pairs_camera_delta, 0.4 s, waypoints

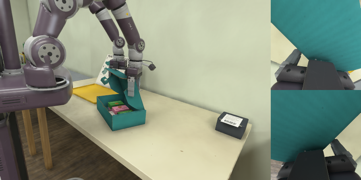R -6 4 827, -5 95 31, 30 -28 91, 89. L -104 -60 1001, -5 95 32, -95 -14 27, 88. Base. Camera 451, 5 -95 -32

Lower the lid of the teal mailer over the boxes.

R: position x=-12 y=+50 z=-7 rotation rx=-0.6 ry=+11.1 rz=+4.1 grip=+5 | L: position x=-26 y=+41 z=+19 rotation rx=+0.4 ry=-11.5 rz=-3.4 grip=+6 | base forward=+0 left=+0 turn_left=+0.0
